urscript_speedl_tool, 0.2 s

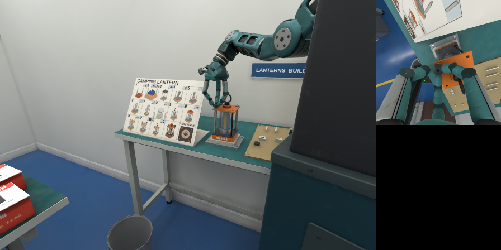R 115 187 768, 0 100 0, 98 -1 19, 18, tips 0 -17 153, 15 8 152, -15 9 153. Base. Camera 370, -1 35 94, 100 2 0

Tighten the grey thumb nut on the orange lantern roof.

speedl(in_tool([-0.004, -0.003, -0.036, 0.04, 0.00, 0.18]), a=5)
rq_move(226)
set_thumb([0.000, 0.000, 0.000])
set_index([0.000, 0.000, 0.000])
set_middle([0.000, -0.005, 0.000])
set_base([0.000, 0.000, 0.00])
